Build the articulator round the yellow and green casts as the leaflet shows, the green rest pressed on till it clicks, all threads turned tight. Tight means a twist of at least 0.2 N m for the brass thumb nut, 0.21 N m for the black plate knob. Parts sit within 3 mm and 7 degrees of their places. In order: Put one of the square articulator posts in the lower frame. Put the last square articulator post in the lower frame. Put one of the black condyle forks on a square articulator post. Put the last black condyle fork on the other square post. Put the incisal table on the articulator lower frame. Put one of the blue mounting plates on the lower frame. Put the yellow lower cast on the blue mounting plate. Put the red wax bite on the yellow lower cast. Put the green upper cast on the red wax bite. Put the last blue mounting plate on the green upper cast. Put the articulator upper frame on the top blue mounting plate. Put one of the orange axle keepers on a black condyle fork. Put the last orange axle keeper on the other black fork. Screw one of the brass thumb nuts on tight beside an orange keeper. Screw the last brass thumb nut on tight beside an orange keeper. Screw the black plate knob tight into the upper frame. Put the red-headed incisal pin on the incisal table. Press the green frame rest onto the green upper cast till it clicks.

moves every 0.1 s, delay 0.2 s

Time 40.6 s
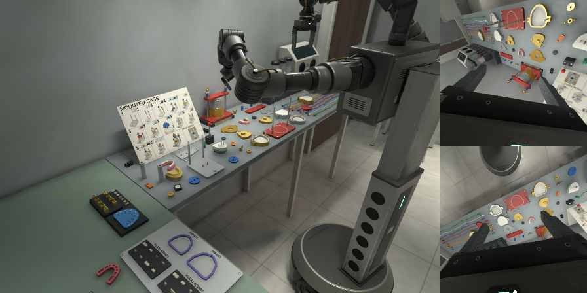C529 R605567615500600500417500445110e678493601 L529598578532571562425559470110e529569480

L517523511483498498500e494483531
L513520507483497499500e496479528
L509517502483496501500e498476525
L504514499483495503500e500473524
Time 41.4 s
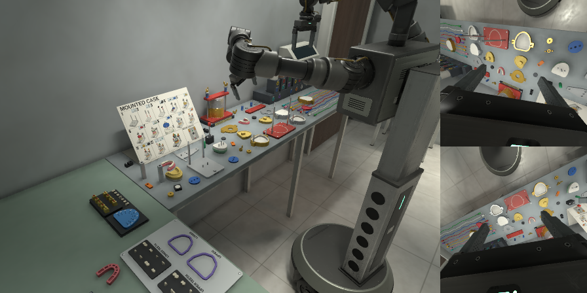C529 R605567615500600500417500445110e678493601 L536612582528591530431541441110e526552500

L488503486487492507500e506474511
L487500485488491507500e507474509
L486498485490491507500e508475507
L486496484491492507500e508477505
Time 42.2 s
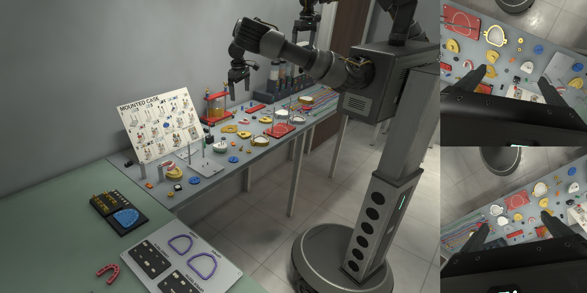C529 R605567615500600500417500445110e678493601 L526612571507599507442510419110e531534506

L491495489496494504500e506487501
L493496491496496503500e505490501
L495497493497497502500e504492501
L497498496
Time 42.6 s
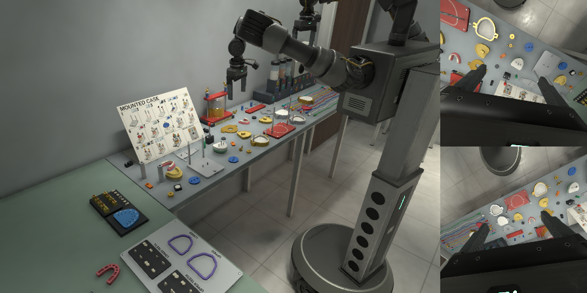C529 R605567615500600500417500445110e678493601 L523610566502600501447502415110e534530506

L499499498500499501500
hold
hold
hold
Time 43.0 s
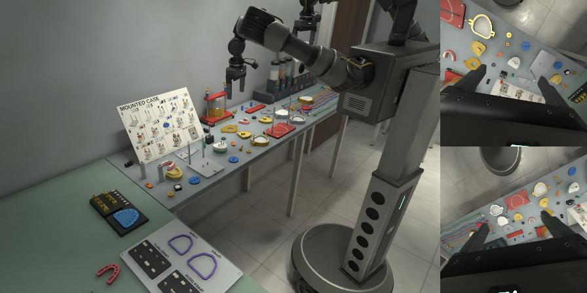C529 R605567615500600500417500445110e678493601 L522610565500600500449500414110e534529506

hold
B500500501
B500500505
L500500500 B500500512
B500500521
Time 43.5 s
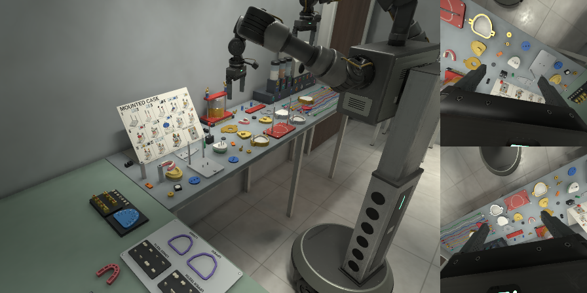C529 R605567614500600500417500444110e677493601 L522610564500600500449500414110e534529505

B500500528
B500500535
L500500498 B500500542
R500500499 B500500549
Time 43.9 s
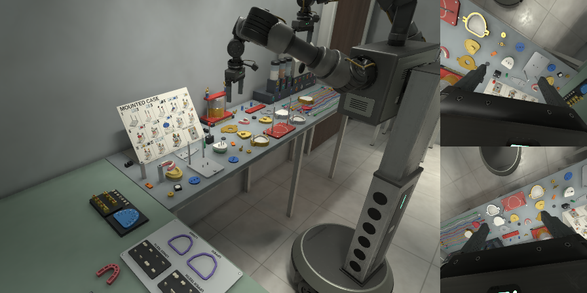C529 R599567608500600500421500439110e672493600 L520610553500600500456500410110e536529494

B500500555
B500500560
B500500565
R500499499 L500499499 B500500571
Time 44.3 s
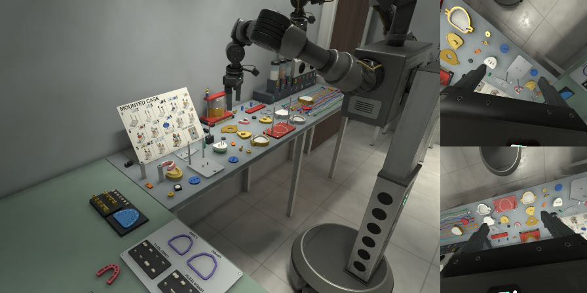C529 R588567594500600500432500427110e661493598 L518610527500600500470500405110e544529472

B500500575
B500500579
L501500499 B500500581
B500500585
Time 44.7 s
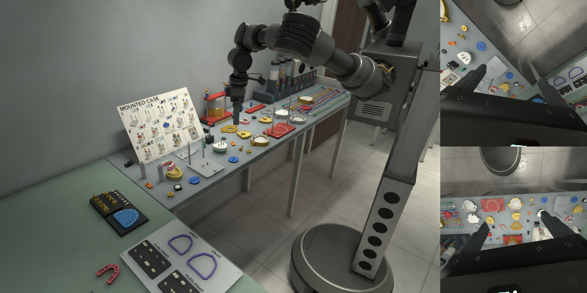C529 R576567572500600500449500414110e648493591 L523610492500600500491500400110e560529444

R501500500 B500500587
B500500589
B500500589
B500500589
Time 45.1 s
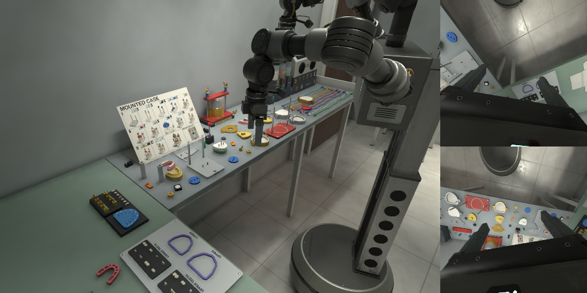C529 R569567545500600500471500404110e634493581 L537610454500600500516500401110e585529416

B500500587
B500500587
B500500586
B500500581
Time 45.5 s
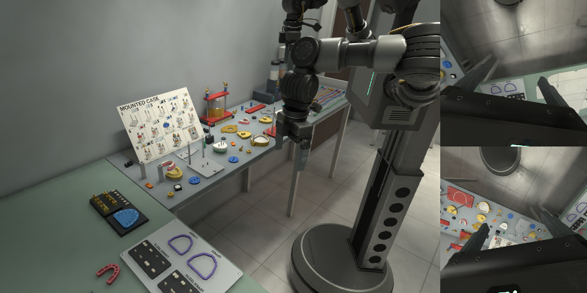C529 R569567516500600500496500400110e623493567 L562610419500600500540500408110e617529395

B500500578
B500500574
B500500570
B500500566
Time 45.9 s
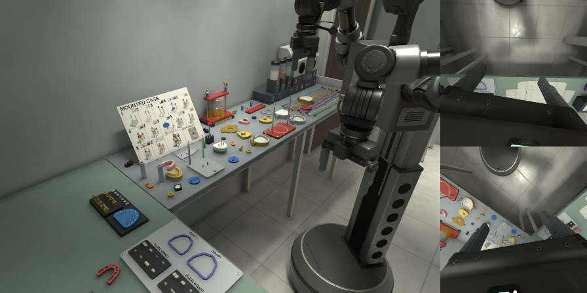C529 R576567491500600500519500402110e616493552 L590610395500600500560501420110e649529384

B500500559
B500500552
L499500501 B500500547
R499500502 B500500540
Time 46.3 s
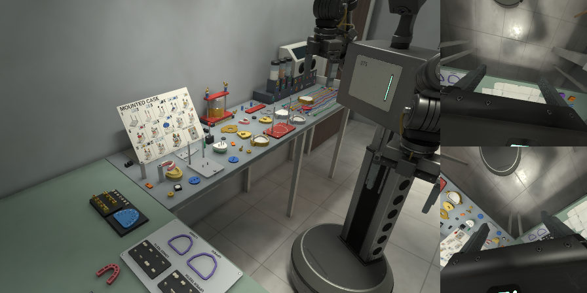C529 R586567471500600500537500407110e613493540 L618610380499600500574501433110e675529380

B500500533
L499499501 B500500525
B500500518
R499500502 L498499502 B500500510
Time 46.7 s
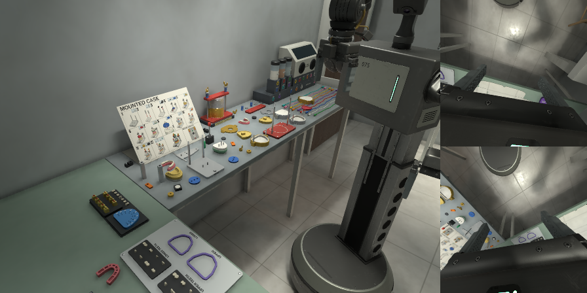C529 R591567463500600500545500411110e613493534 L630610375499600500579501439110e690529380

B501500504
L498500501 B507500500
B516500499
B526500499
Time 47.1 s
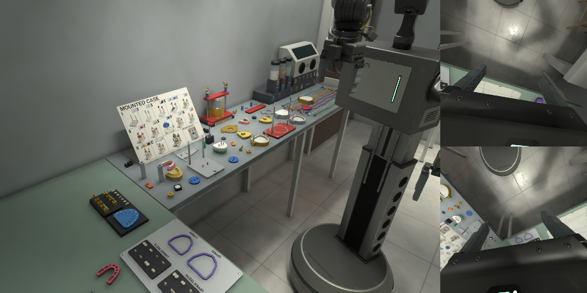C529 R592567462500600500547500412110e612493532 L632610374499600500580501441110e692529380

R495502497 L496502498500500499500 B535500500
B544500500
B551500500
B559500500
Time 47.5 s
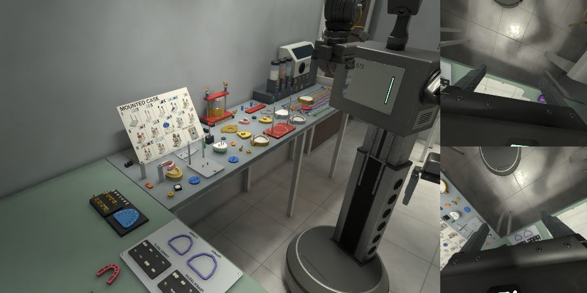C529 R579567455500600500547500411110e600493526 L620610368500600500580500440110e680529374

B564500500
B569500501
B570500501
L499501499 B572500501
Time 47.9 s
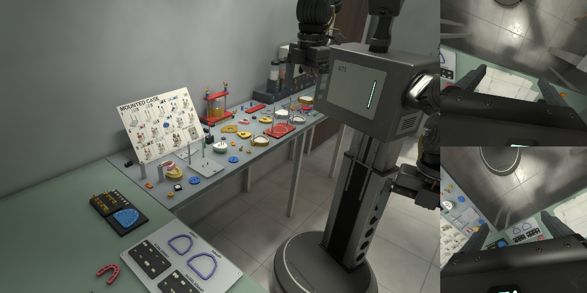C529 R556567443500600500547500412110e577493514 L597610356500600500580500441110e657529362

B573500500
B572500500
B569500500
B566500500
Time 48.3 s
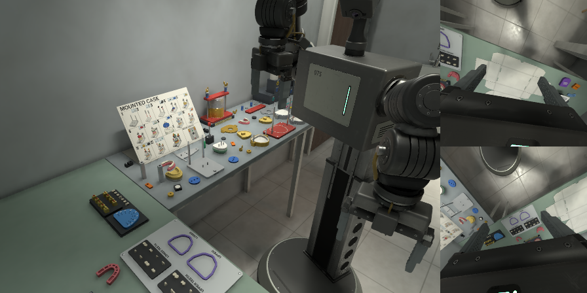C529 R530567429500600500547500412110e551493500 L571610341500600500580500441110e631529348

B560500500
B554500500
B547500501
B539500501
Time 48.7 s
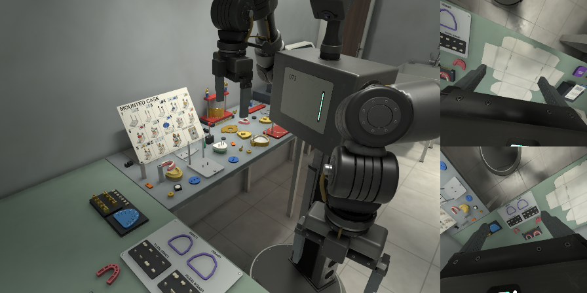C529 R506567416500600500547500412110e528493488 L548610329500600500580500441110e608529336

B531500500
B521500500
B511500500
B503500498
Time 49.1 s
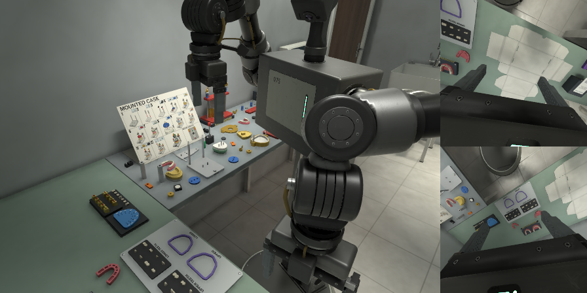C529 R495567410500600500547500412110e516493481 L536610323500600500581500441110e596529329

B499500493
B499500485
B500500477
L496500500 B500500470
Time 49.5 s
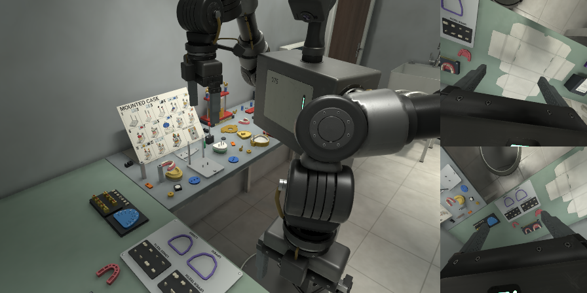C529 R494567412500600500545500411110e515493482 L534610324500600500579500439110e593529329

B500500463
R498500501 L498500501 B500500456
B500500450
B500500444
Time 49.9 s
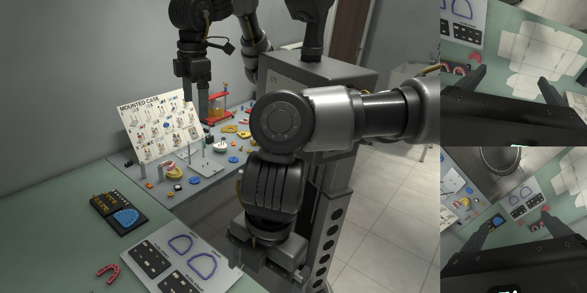C529 R486567423500600500534500406110e516493489 L514610331500600500572500430110e577529329

B500500439
R499500501 L498500501 B500500433
B500500428
B500500424
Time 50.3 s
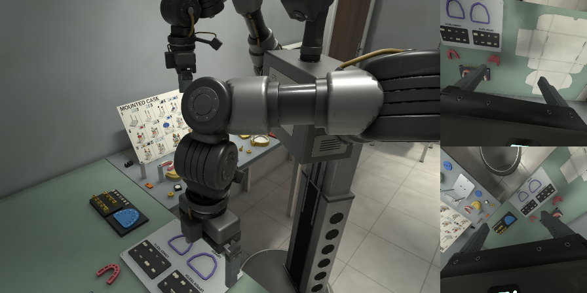C529 R479567440500600500519500402110e519493501 L492610344500600500560500420110e551529333

R501500502 B500500420
B500500418
B500500416
B500500413
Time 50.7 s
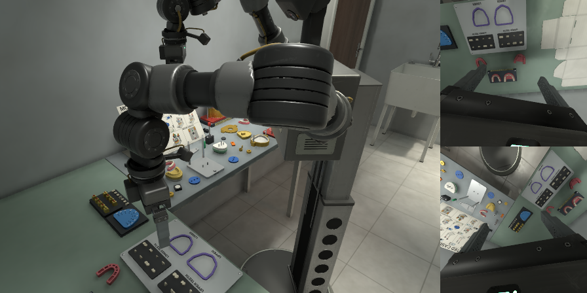C529 R472567469500600500494500400110e525493516 L461610372500600500537500407110e519529344

B500500411
B500500411
B500500411
R501499501 L501499501 B500500411
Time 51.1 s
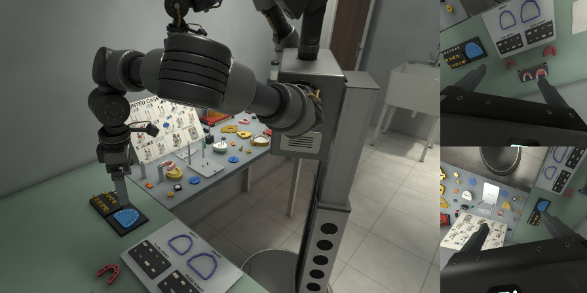C529 R472567494500600500472500404110e537493530 L440610402500600500516500401110e487529365

B500500414
B500500415
B500500419
B500500423
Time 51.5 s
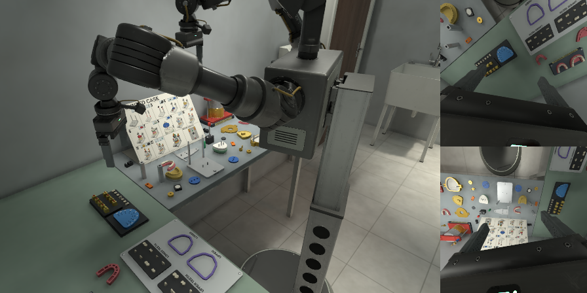C529 R481567525500600500446500416110e551493541 L424610446500600500488500401110e462529394

B500500425
B500500430
B500500436
B500500440
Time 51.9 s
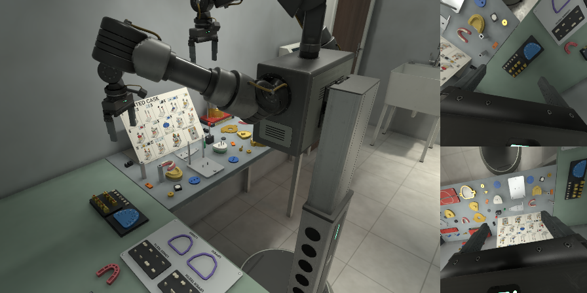C529 R491567544500600500431500427110e565493547 L421610477500600500470500405110e446529422

B500500446
R500500499 L500500499 B500500453
L500500498 B500500459
B500500466
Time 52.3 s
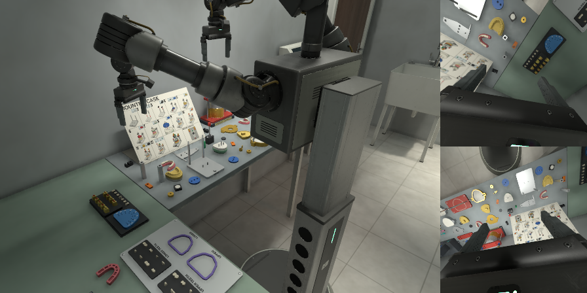C529 R503567558500600500421500439110e576493549 L423610503500600500455500411110e439529445

B500500473
B500500481
R499500499 L500500499 B500500489
R499500498 L500500498
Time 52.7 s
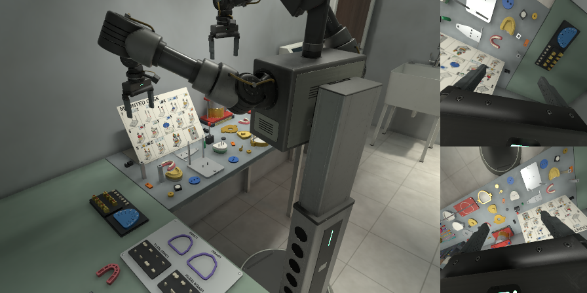C529 R509567565500600500416500446110e581493550 L425610516500600500448500415110e437529457

hold
hold
hold
hold
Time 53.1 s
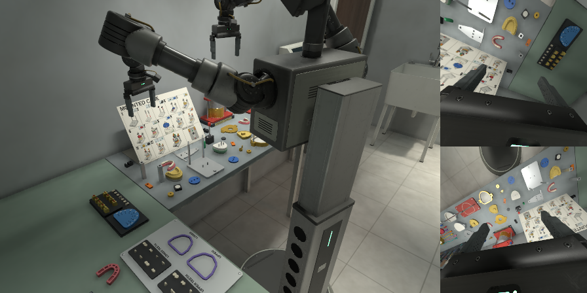C529 R510567565500600500415500447110e582493550 L425610517500600500447500415110e436529458

L501501500500500500460
L503507498500502500460
L505516495500504500460
L508530491500508500460
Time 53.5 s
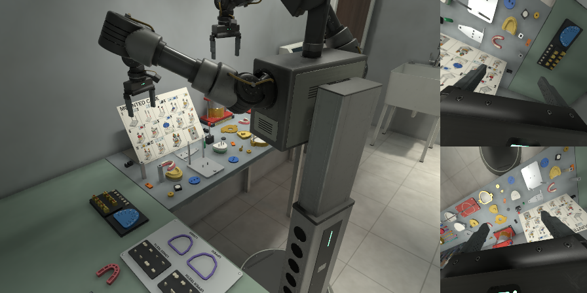C529 R510567565500600500416500446110e582493550 L426611517500600500447500415096e436529457

L512543488500511500460
L515556485500515500471e486537491
L518565483500517500500e484547490
L519568481500518500500e486549491
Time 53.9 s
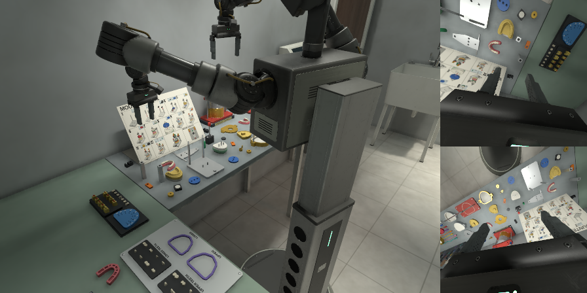C529 R510567565500600500416500446110e582493550 L430626513500600500436500423039e433538455

L519568481500517500500e489549493
L518563483500516500500e491547493
L514554487500513500500e494544496
L509540492501508500500e497533497
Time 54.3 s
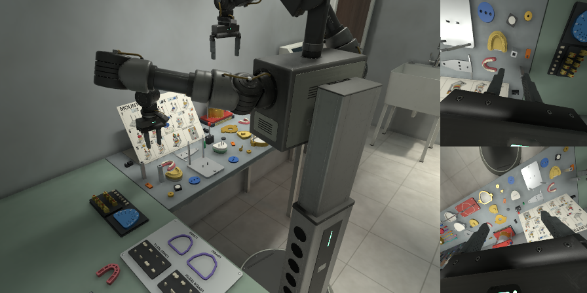C529 R510567565500600500416500446110e582493550 L437654505500600499419499442038e428557452

L505528496501504500500
L502513498
L501505500
hold
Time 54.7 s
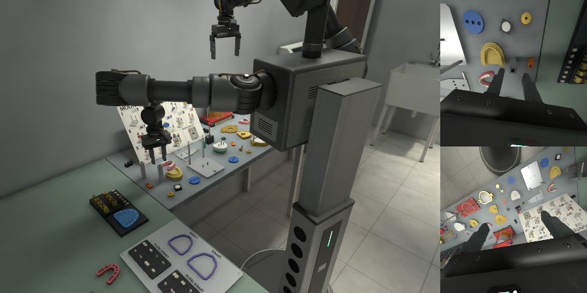C529 R510567565500600500416500446110e582493549 L439663504500600500416500446038e427566451

hold
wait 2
L499503501500494500500
L499507501500489500500
L500515501500490500500
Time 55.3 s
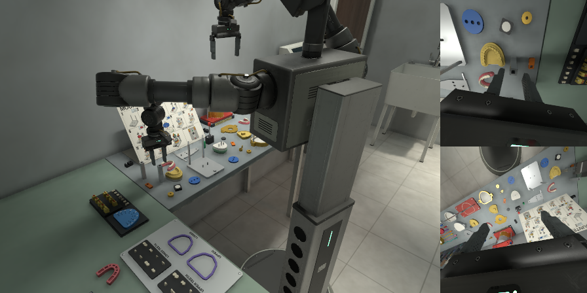C529 R510567565500600500416500446110e582493549 L439664504500600500417500444038e427566452

L500520501e499515504
L500521500e499516504
L500518500
L501511500500500500500
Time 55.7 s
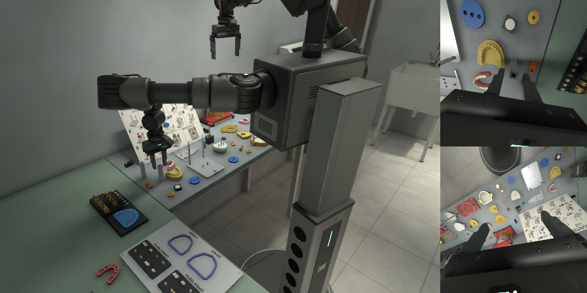C529 R510567565500600500416500446110e582493550 L439670504500600500422500437038e427570453

hold
hold
L500499500500500500462
hold
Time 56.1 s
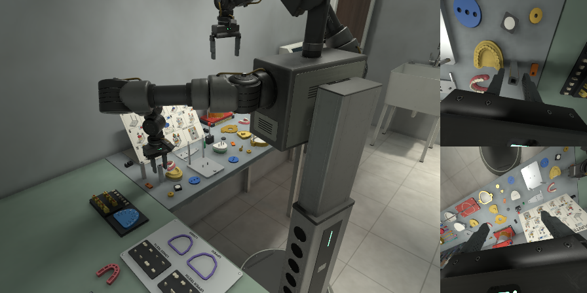C529 R510567565500600500416500446110e582493550 L439673504500600500422500437038e427572454

L500500500
hold
hold
hold
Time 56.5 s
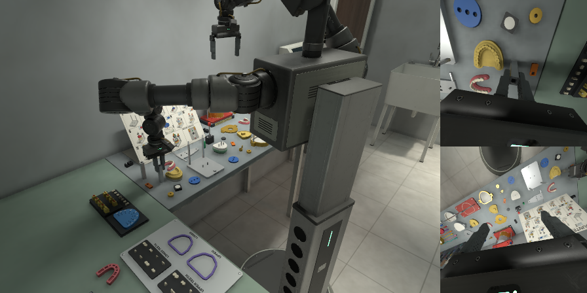C529 R510567565500600500416500446110e582493550 L439673504500600500422500437017e427572454

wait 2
R506504503500504500500 L500492500
R514508508500508500500 L501481500
R526515515500515500500 L502465502
R538521521500521500500 L506453506500502500500
R549527527500528500500 L514446514500513500500
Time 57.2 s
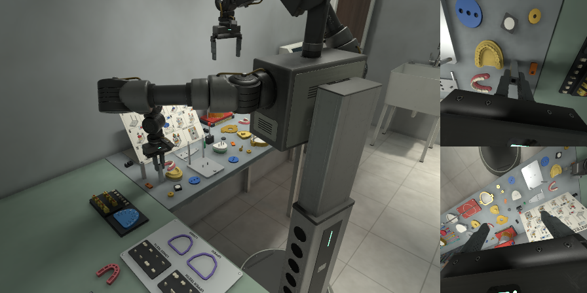C529 R512569566500600500412500452110e585492553 L439669504500600500422500437017e427569452

R556532531500532500500e539502549 L524444524500525500500e502465522
R558533533500534500500e542509556 L533447535499536500500e504457540
R559535535500534500500e544515559 L540450542499542500500e509450553
R558534535500534500500 L546456547499546500500e515451561
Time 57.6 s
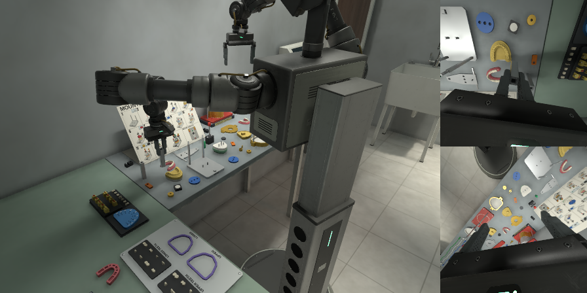C529 R533581578500600500400500493110e599492570 L447647512500600501408500461017e427557458

R558534534500534500500 L550463550500547500500e520457564
R559533532500534500500e546524544 L552474551500549500500e525468568
R559534531500534499500e548530544 L553484552500549499500e528479569
R558535533500534499500e550536544 L551495550500545499500e529489565
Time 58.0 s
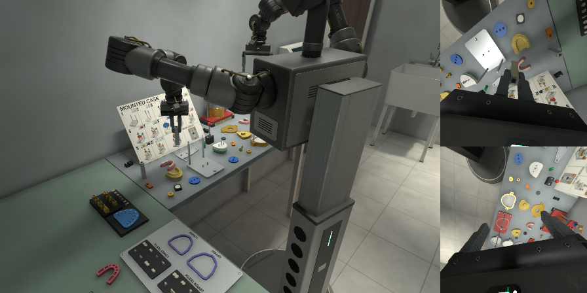C529 R555594591499600500407499537110e616499589 L465632530500600500402500521017e434541482

R558535534500534499500e551540539 L545503545500537499500e528497557
R558535534500535500500e555543535 L531507532501525500500e520502540
R558534532500535500500e557547530 L517508517501515500500e511504523
R558533531500535499500e556545521 L506507506e503504510
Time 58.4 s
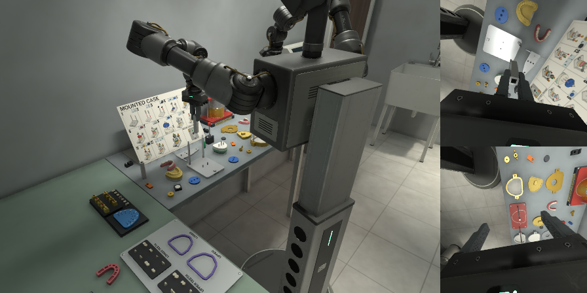C529 R575606602500600500429500570110e636514604 L480632546500600499423501563017e445539505

R556533530500533499500e552541513 L501507500
R550533528501530499500e545533506 L499505499
R542532524501525500500e536526502 L499503499
R528527516501517500500e522521502
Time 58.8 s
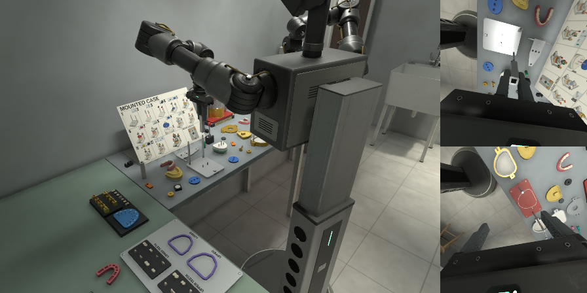C529 R596619614500600499466501594110e656530611 L483635549500600500429500570017e446540507

R515520509500509500500
R505512503
hold
hold
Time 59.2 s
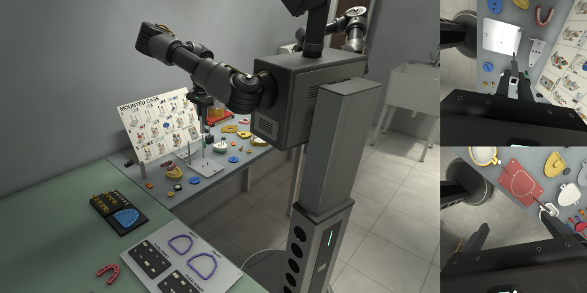C529 R606629620499600499487501599110e663536611 L483635549500600500428500570017e446540507

hold
hold
L500502501500501500500
L500505501
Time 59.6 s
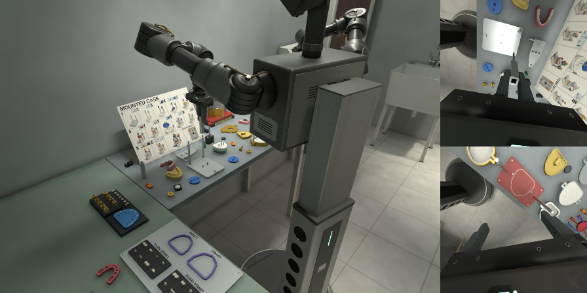C529 R606629620500600500486500599110e663536611 L483635549500600500428500570017e446540507

L499508500
L499510500
L500513500
L501516500
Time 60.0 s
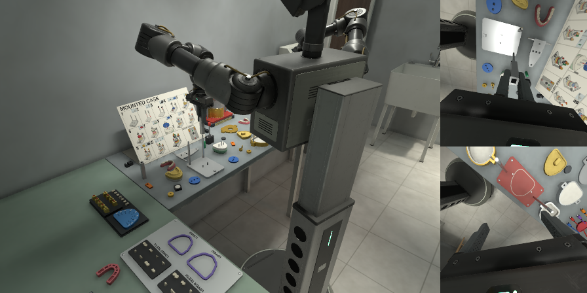C529 R606629620500600500486500599110e663536611 L483637549500600500429500570017e445542508

L500515500
L500511500
L500506500
hold
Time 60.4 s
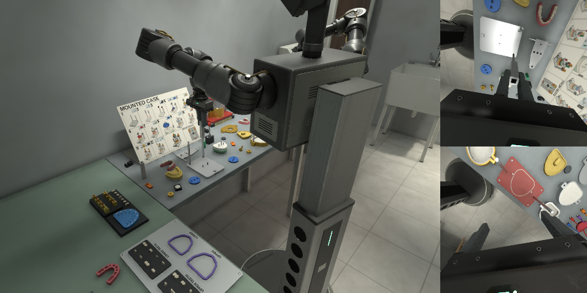C529 R606629620500600500486500599110e663536611 L483643549500600500429500570017e445546510

hold
hold
L499510499
L499522499
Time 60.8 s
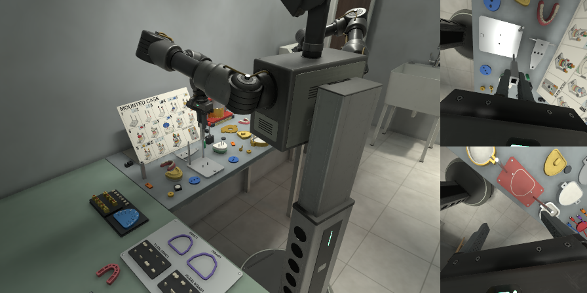C529 R606629620500600500486500599110e663536611 L483644549500600500429500570017e445547510

L499537500e499525509
L499544500e500530511
L499548500e502533512
L499545499
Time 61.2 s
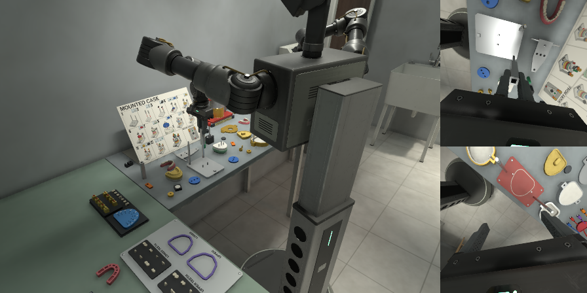C529 R606629620500600500486500599110e663536611 L483655549501600500429500570017e444555512

L499535499
L499523499
L499511499
hold
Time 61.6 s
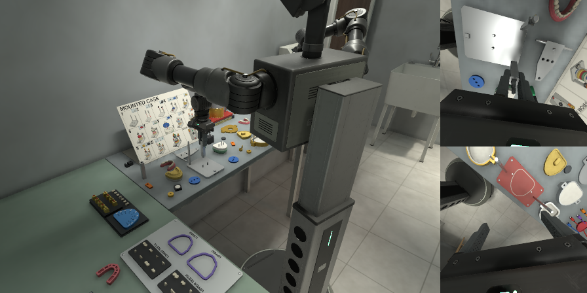C529 R606629620500600500486500599110e663536611 L483669549500600500429500570017e445566515

hold
hold
hold
L499501499500500500511
hold
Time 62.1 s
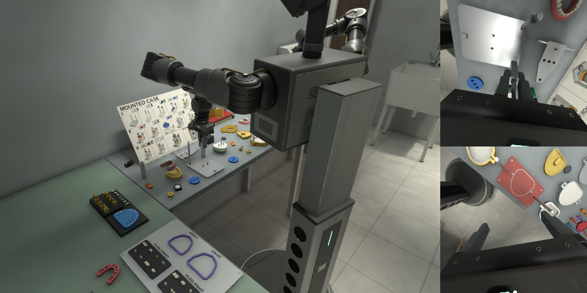C529 R606629620499600500486500599110e663536611 L483670549500600500429500570017e445566515

hold
hold
hold
hold
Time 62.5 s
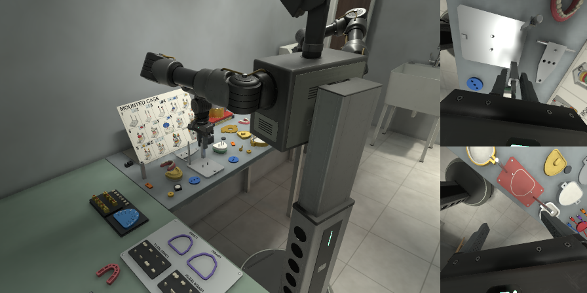C529 R606629620500600500486500599110e663536611 L483670549500600500429500570028e445567515

hold
L500491500
L500481500
L500466500
L498455499500499499500e497465489
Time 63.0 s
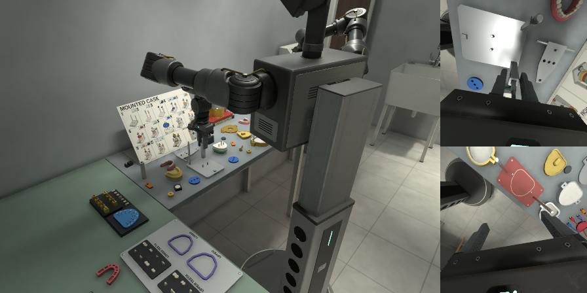C529 R606629620500600500486500599110e663536611 L483668549500600500429500570028e445564515

L489450494500494500500e493461480
L478453487500486500510e488465469
L463471477499472500500e480480457
L450487470499460499500
